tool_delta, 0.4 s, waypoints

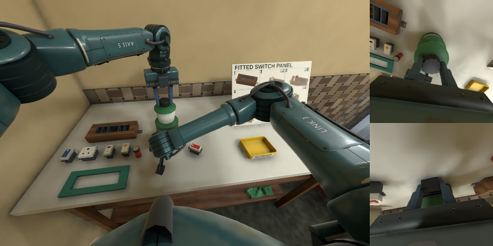R -74 430 356, -6 76 65, -100 1 -9, 40. L -81 265 433, -1 100 -1, 96 1 29, 40. Base. Head -9 41. Camera 1251, 0 66 75, 100 0 0

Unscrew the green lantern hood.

R499500499500500500491 L500500499500499400492 B500500500 E501500
